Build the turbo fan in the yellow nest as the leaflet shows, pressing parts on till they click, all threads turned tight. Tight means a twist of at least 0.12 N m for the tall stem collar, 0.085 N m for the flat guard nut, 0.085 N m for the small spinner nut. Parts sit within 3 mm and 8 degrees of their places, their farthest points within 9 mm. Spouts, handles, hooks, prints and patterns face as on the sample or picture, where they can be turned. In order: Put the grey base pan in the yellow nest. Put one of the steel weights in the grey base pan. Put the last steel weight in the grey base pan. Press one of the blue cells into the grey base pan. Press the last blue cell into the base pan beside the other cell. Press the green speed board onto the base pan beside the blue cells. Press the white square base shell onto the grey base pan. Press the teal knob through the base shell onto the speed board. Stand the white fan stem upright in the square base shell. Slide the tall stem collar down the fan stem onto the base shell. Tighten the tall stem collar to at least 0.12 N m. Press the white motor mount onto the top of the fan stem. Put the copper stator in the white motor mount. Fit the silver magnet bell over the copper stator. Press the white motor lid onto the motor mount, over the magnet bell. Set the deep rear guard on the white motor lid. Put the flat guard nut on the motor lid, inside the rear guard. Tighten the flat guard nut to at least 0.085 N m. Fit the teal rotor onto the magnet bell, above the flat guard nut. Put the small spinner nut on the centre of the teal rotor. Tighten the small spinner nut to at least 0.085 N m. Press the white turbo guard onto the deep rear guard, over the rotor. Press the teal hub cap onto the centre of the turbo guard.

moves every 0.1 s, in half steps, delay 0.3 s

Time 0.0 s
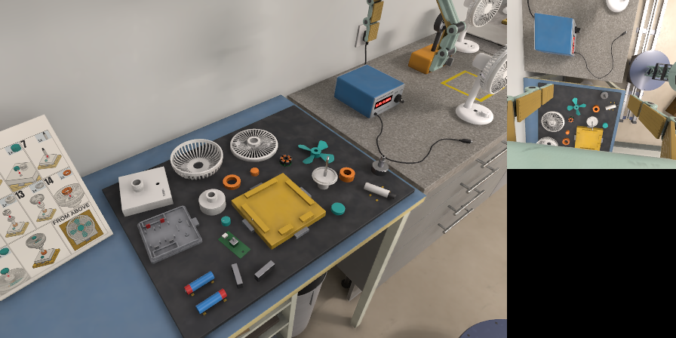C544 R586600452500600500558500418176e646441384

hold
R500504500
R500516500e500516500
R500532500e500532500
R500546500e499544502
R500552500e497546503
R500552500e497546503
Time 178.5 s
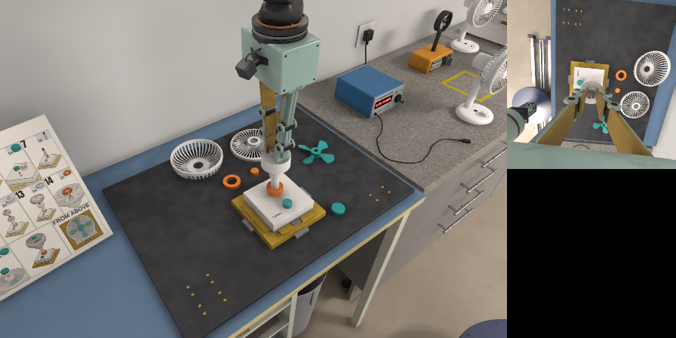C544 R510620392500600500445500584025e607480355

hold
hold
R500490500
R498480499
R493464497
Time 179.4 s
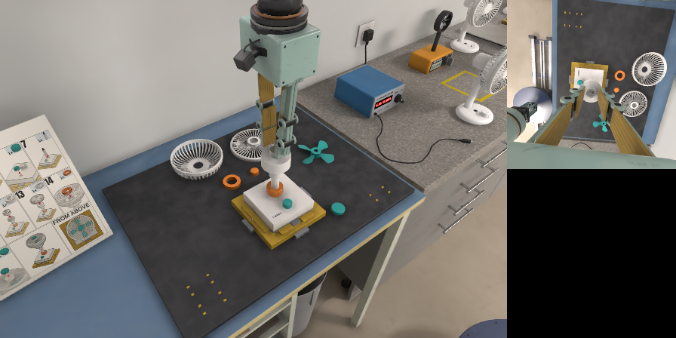C544 R509615392500600500445500584036e608479355

R415542526500500500540
R416564541499500502540
R423574548500500503540
R428576555500500503540
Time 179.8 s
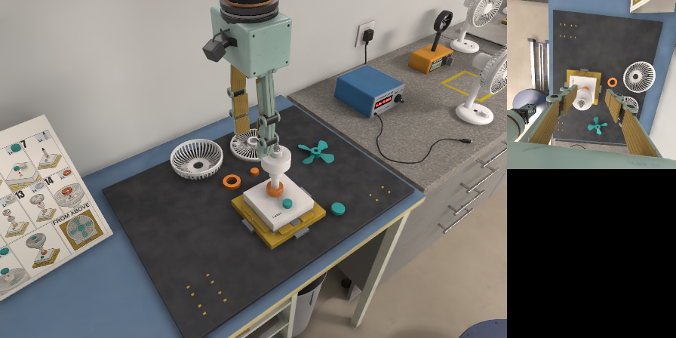C544 R496613392501600500445500584082e601484355

R430578559500500503540
R433576567501500506530
R434574570
R437572572
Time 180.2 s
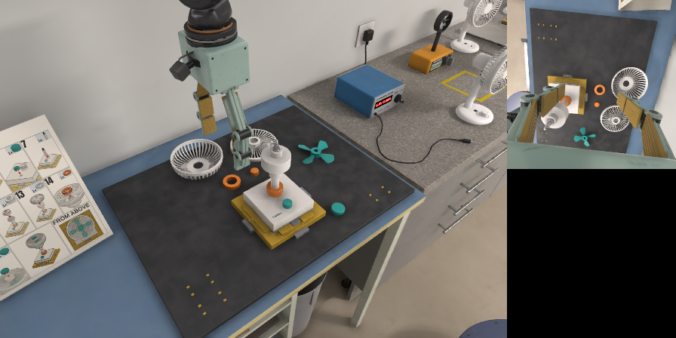C544 R482625401502600500445501583132e585502363

R440574575
R448570574
R455562566
R468546549
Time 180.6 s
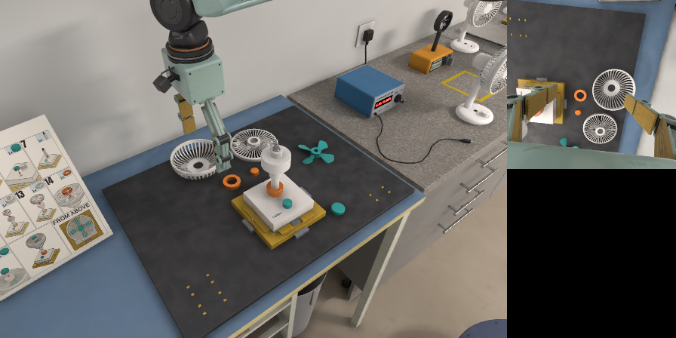C544 R467641416501600499445502583162e573524372

R481530533
R491514518
hold
hold
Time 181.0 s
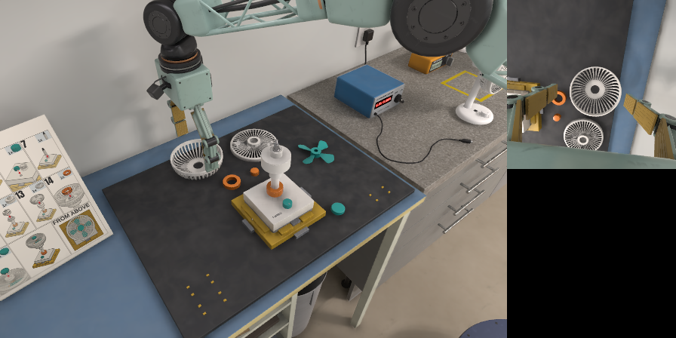C544 R460652428501600499445502583162e565545381

hold
hold
hold
hold
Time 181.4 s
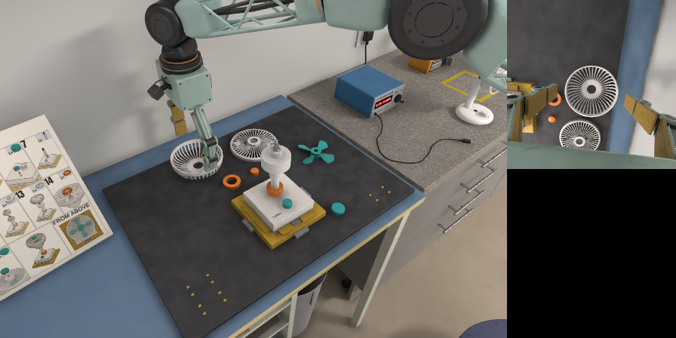C544 R459653430500600500445500583162e565547382

R500516500
R500528500
R500532500
R500518500
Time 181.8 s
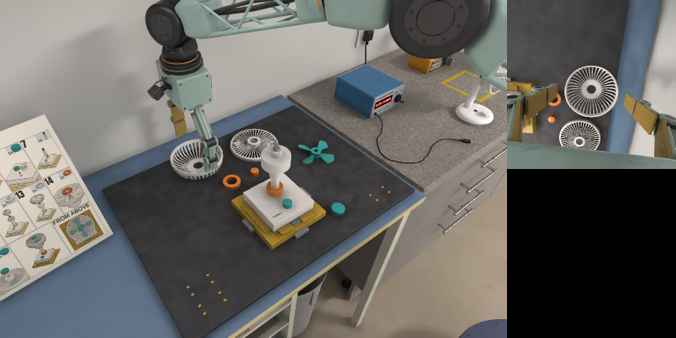C544 R459653429499600500445500583162e565546382

R500508500500500500500
hold
hold
R500500500500500500472
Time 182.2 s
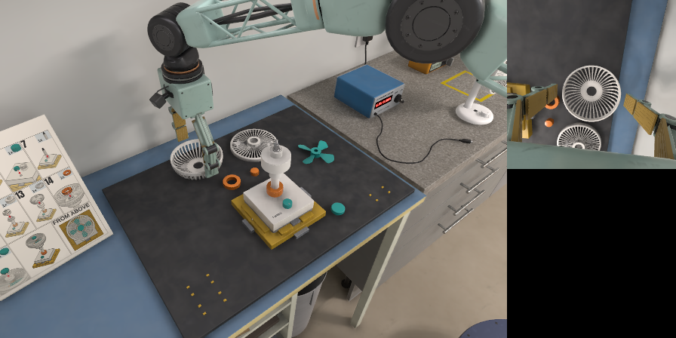C544 R459659429500600500445500583162e564548382

hold
hold
hold
hold
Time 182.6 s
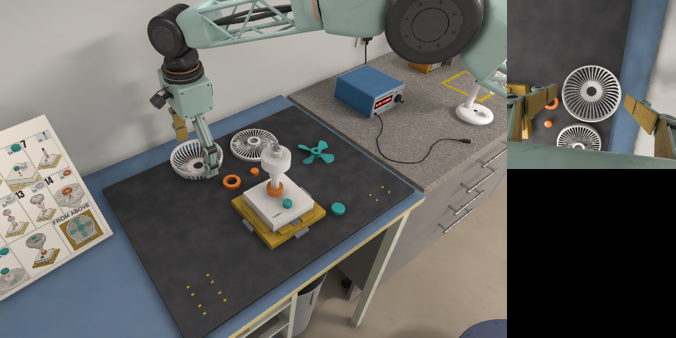C544 R459659429500600500445500583162e564549382

hold
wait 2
R500492500
R501482496
R508464481
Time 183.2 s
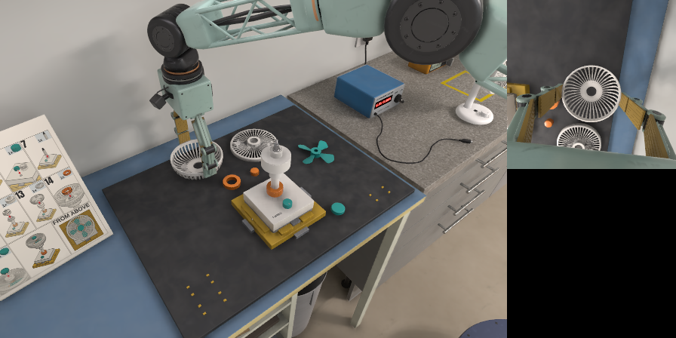C544 R459659429500600500445500583138e564549382

R515450466
R525438446
R532434431
R537430422
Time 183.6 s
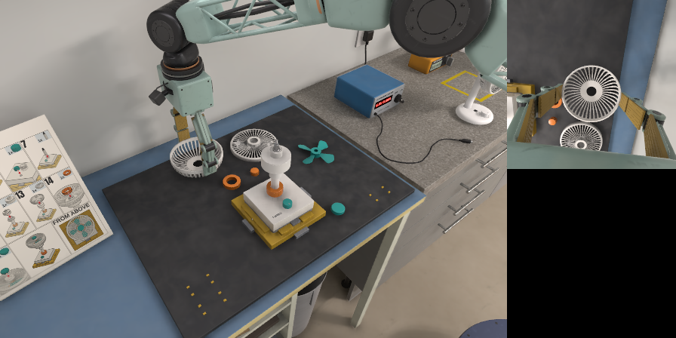C544 R460654427499600500445500583138e565546381

R537428419
R538430418
R538430418
R539430419
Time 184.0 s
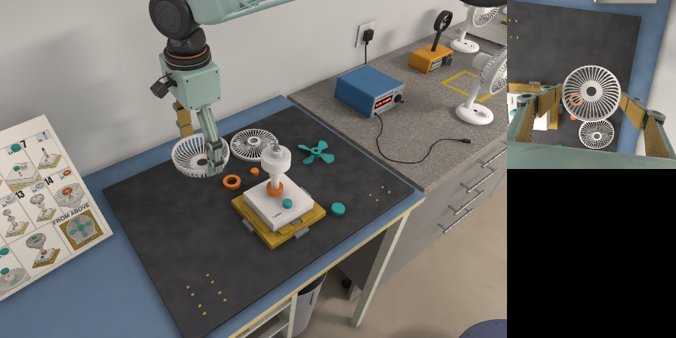C544 R466641413498600501445498583138e572525372

R541428423
R546426429
R552424442
R563424460
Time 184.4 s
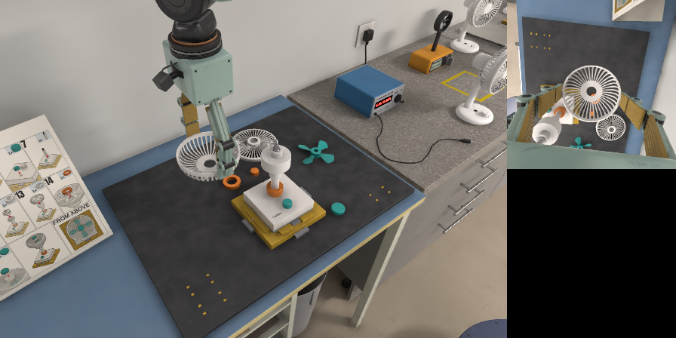C544 R474626396498600501445498583138e581507361

R570424479
R580434503
R585452522
R583476533
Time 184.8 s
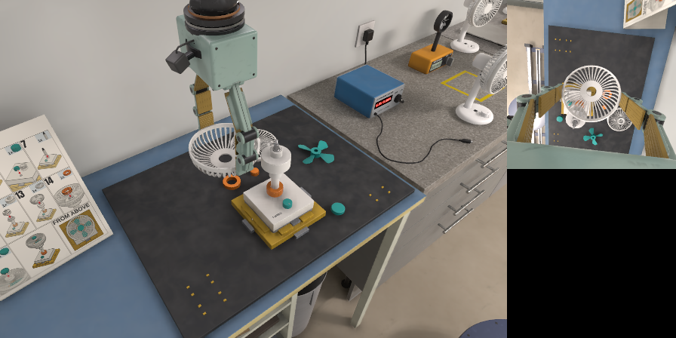C544 R486611385498600501445498583138e593491353

R576494536
R559508529
R538510520
R517506511
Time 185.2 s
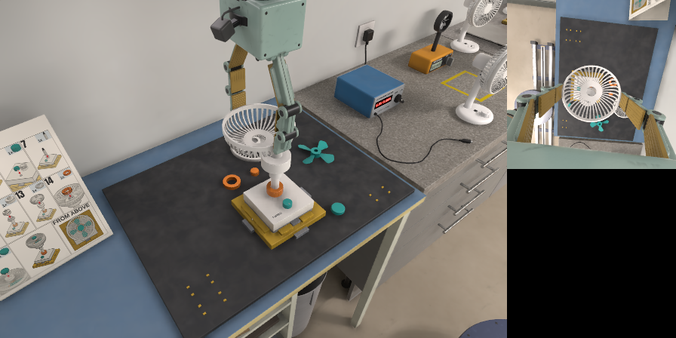C544 R503602389498600500445499583138e608478352

hold
hold
hold
hold
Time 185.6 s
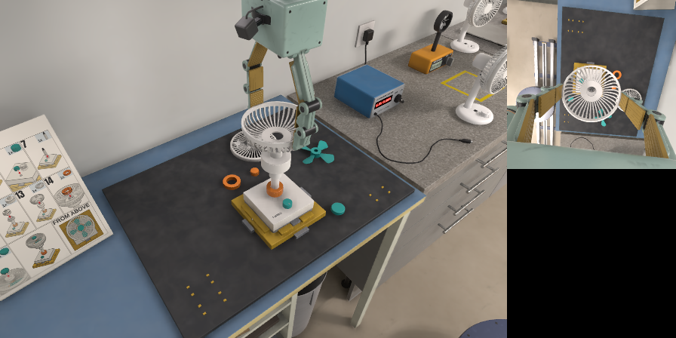C544 R510604392499600499445500583138e613475354

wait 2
R500520500
R500538500
R500544500
R500532500
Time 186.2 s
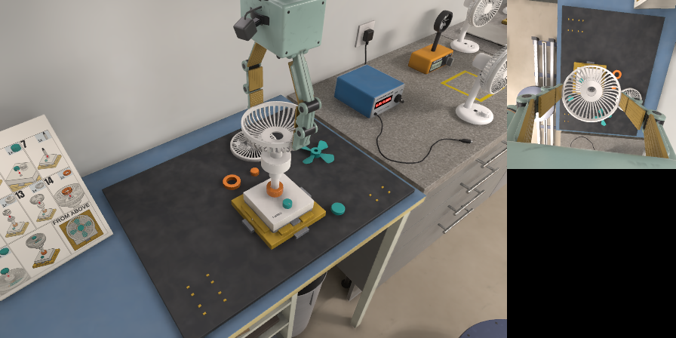C544 R510604392500600500445500583138e613476354

R502522501
R500516500
R500506500
hold
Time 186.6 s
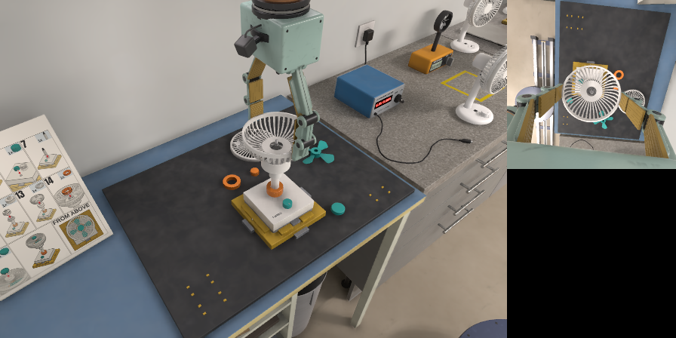C544 R510611392500600500445500583138e610477355

hold
R500508500
R500514500
R500516500
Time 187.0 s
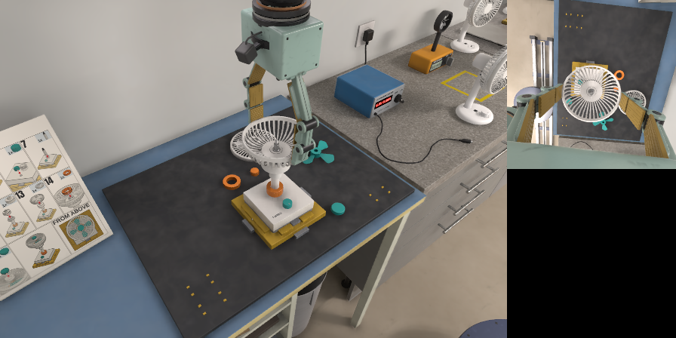C544 R510613392500600500445500583138e610478355

R500508500
R500504500
hold
hold
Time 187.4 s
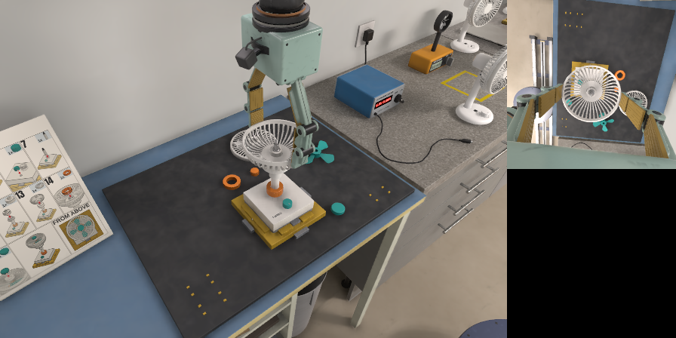C544 R510616392500600500445500583138e609479355

R500500500500500500514
hold
hold
hold
hold
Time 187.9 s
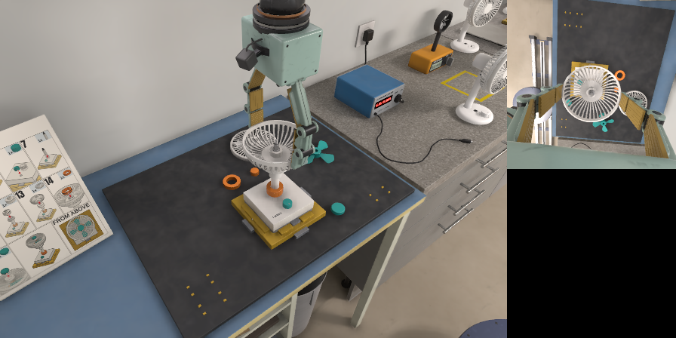C544 R510616392500600500445500583138e609479355

hold
R500492500
R498484499500498500500
R496474499500490500500
R490470497500480500500
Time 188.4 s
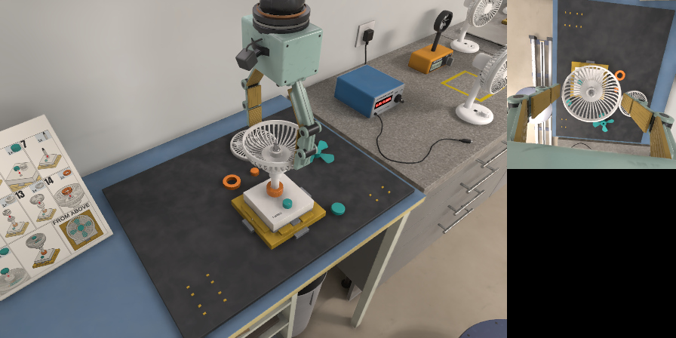C544 R510616392500600500445500583152e609479355

R482474493500464500500
R476482488500448500500
R469490488500436500500
R469494488498430499460
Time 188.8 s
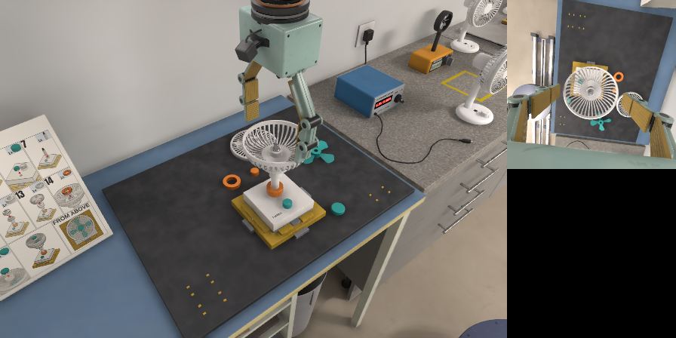C544 R509611392500600500439500579152e610478354

R466496488500430500460
R466498488500430500460
R467496487500430500460
R465496490499428502460
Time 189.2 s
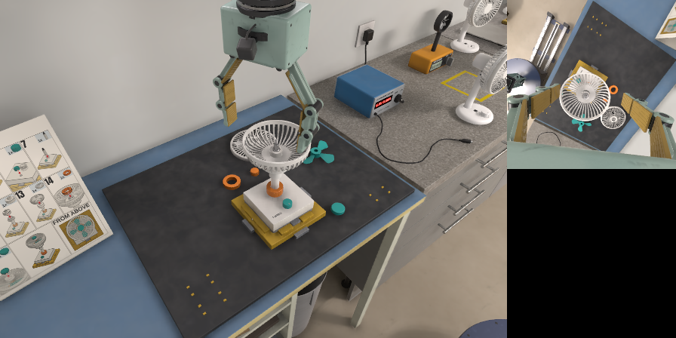C544 R503608390500600499411500546152e606480354

R465496490499428502460
R466496491499430502461
R466496491499430502500
R465496492499428502500
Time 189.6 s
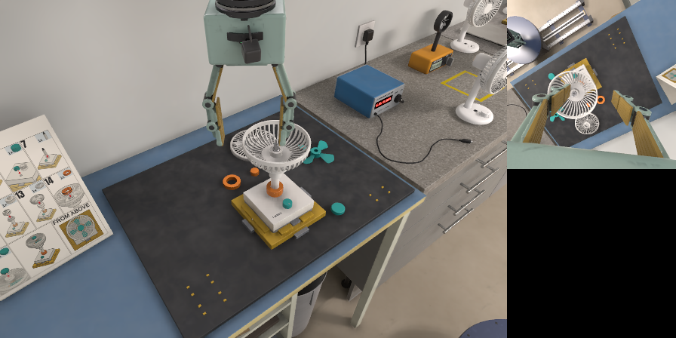C544 R496608387501600499400501496101e601484353

R464498494497428500500
R464500494497430500500
R465508495499432502500
R466524498499432502500
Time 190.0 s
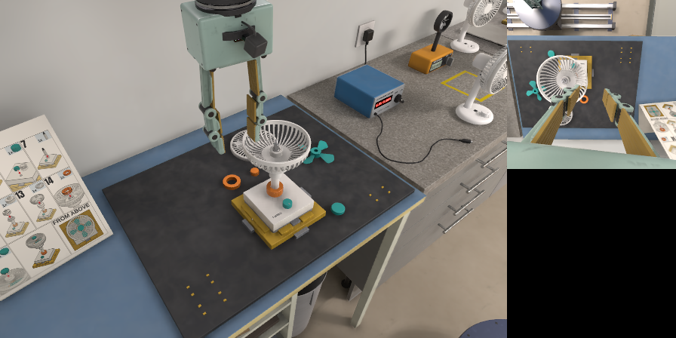C544 R490606386501600499412500453062e596488353

R466544501499434502500
R468558505499434502500
R468560505497434503500
R468554511497432503500
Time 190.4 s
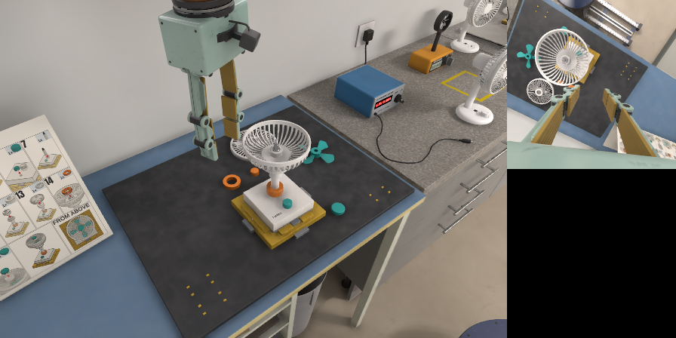C544 R482608384502600498452500412062e589495353

R470546515499430504500
R471542520499428504500
R480538525497430503500
R482538532497430503500
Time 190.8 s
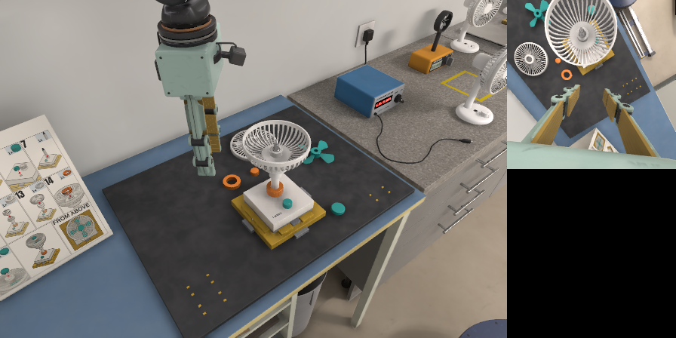C544 R476619385503600498492498400062e582504355

R489536532497430503500
R494534533499428504500
R504536534500428503500
R508536535499428502500
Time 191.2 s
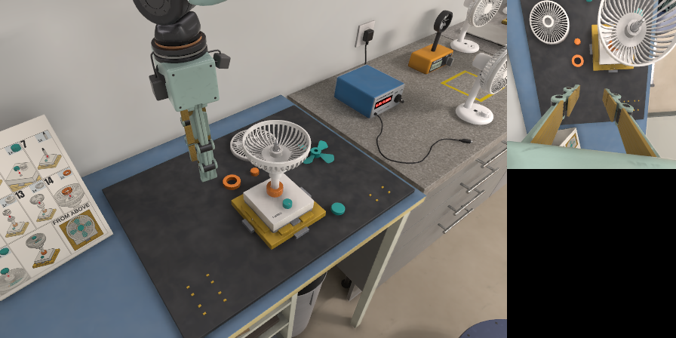C544 R471627390503600497542496410062e576512359

R511536534497430503500
R512536533497428503500
R516536531497428503500
R516536531499430502500
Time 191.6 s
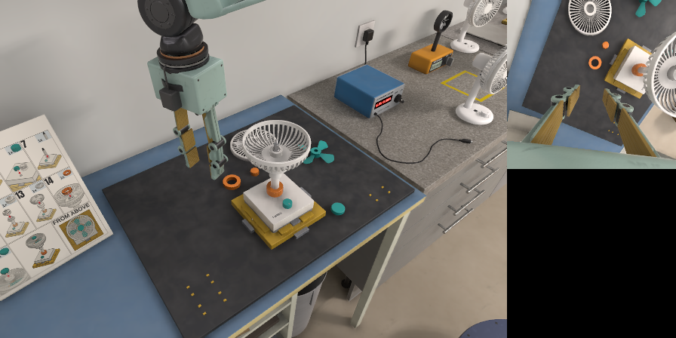C544 R470635397503600497582496443062e574517364

R522536530499430502500
R523536526497428503500
R526534526497428503500
R527534524499430502500
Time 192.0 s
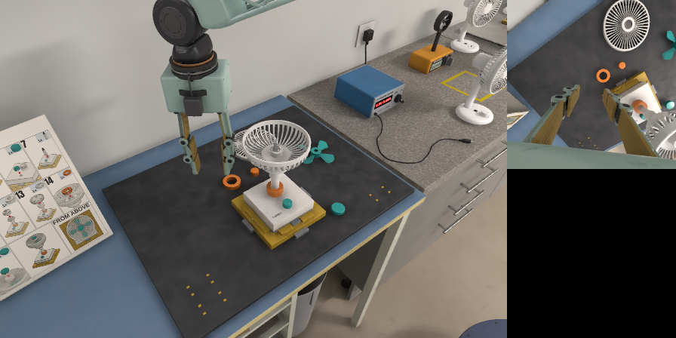C544 R473643405503600497600496498062e574519368

R527532521499434502500
R523530516499442502500
R517522511499456502500
R511514506500472500500
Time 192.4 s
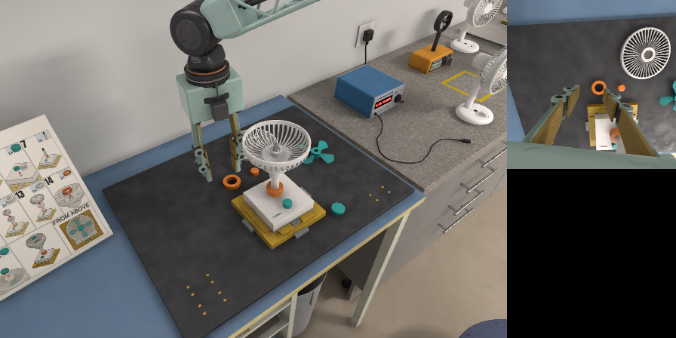C544 R479651410504600496588499548062e576519372

R507506503500488500500
hold
R500500500500500500500
hold
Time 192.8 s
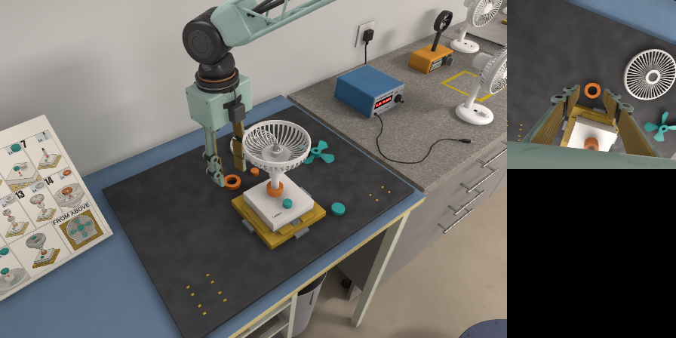C544 R482656413504600497567500574062e577519374

hold
hold
hold
hold
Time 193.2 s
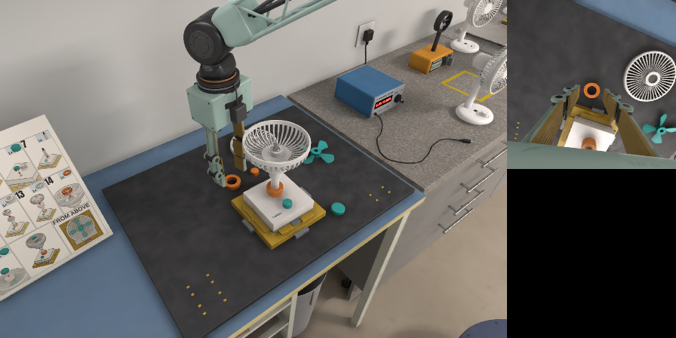C544 R483656413504600497566500575062e577519374

R502516501
R503530500
R502532501
R500520500
R500508500
R500506500
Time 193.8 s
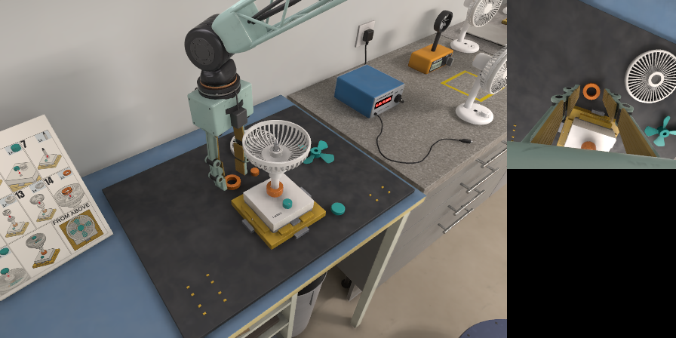C544 R483660413504600496566500575062e576520374

hold
R500500500500500500478
hold
hold
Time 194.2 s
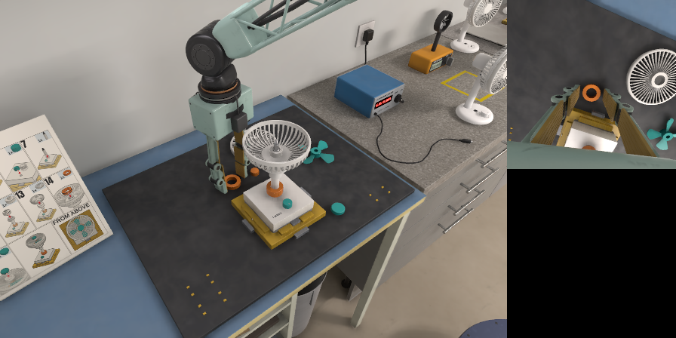C544 R483662413504600497566500575062e575522374

hold
hold
hold
hold
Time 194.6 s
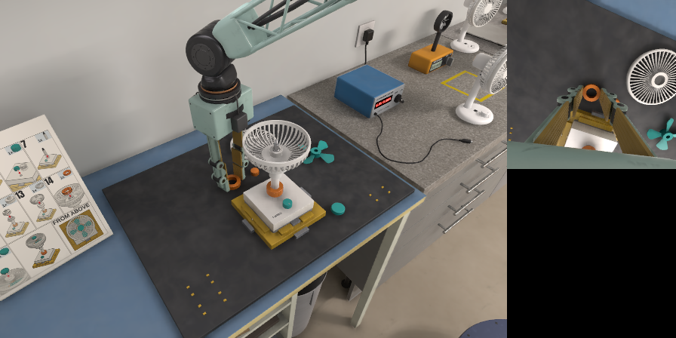C544 R483662413504600497566500575044e575521374

hold
R500492500
R500482500
R500464497
R498450490
R494434475
R493428458500498497500
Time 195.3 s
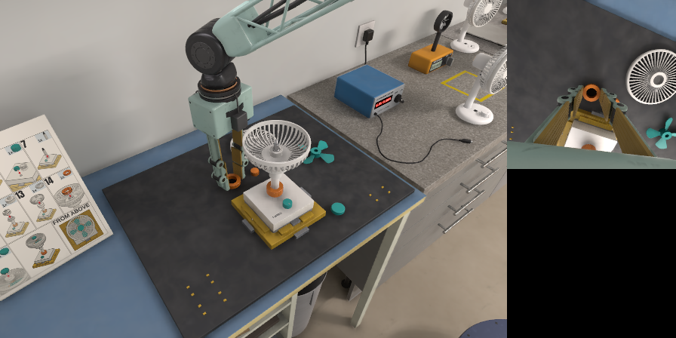C544 R483660413504600497566500575044e576521374

R489422440500496497500
R484418428
R480418423498496499500
R476418422498494499500
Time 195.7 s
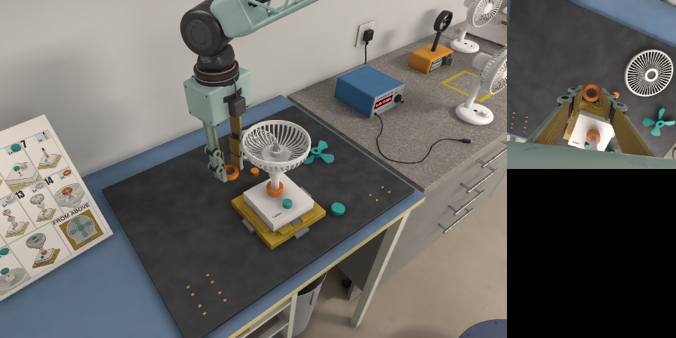C544 R482648408503600497566500575044e579514370

R479418424
R485416432498496499500
R503416448
R523418468497496500500
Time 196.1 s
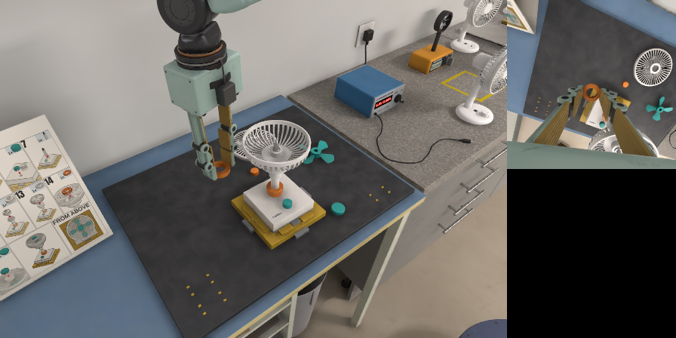C544 R478631393504600497563500577044e581507360

R553426494497496500500
R574440516497496500500
R591464534497496497500
R600482542498496496500
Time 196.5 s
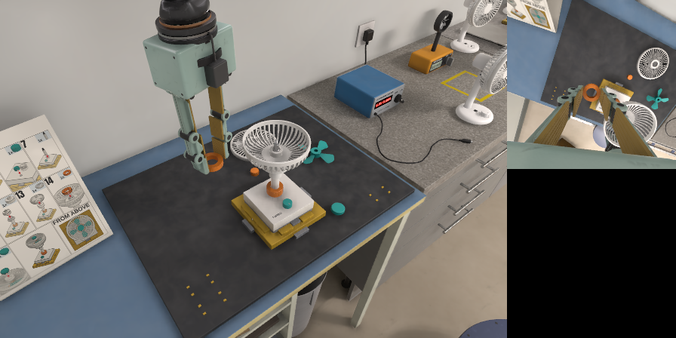C544 R478613381504600498562499579044e585499352

R594500542498496496500
R585508538500496497500
R562512529501496496500
R540510517
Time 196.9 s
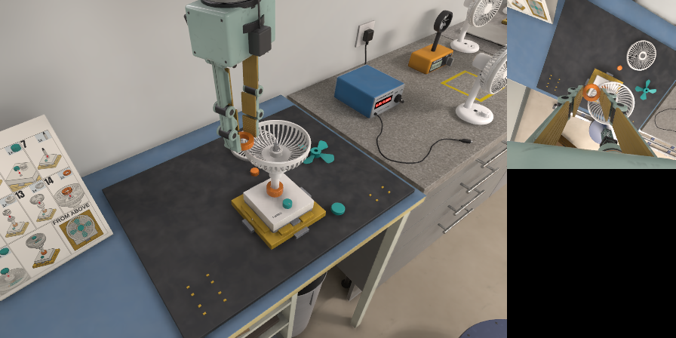C544 R493605385502600497559501581044e600485354

R517508508
hold
hold
R500500500
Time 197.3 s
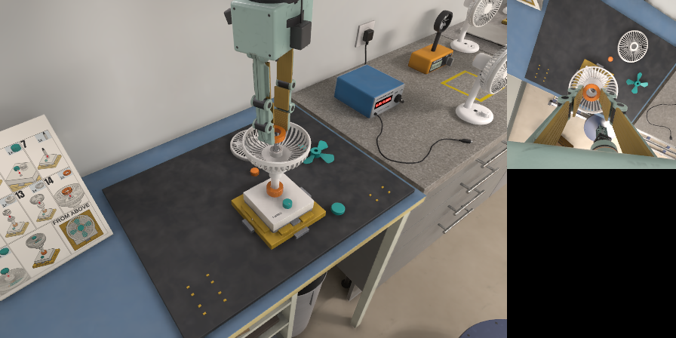C544 R509606392503600496557501582044e609479356

hold
hold
hold
hold
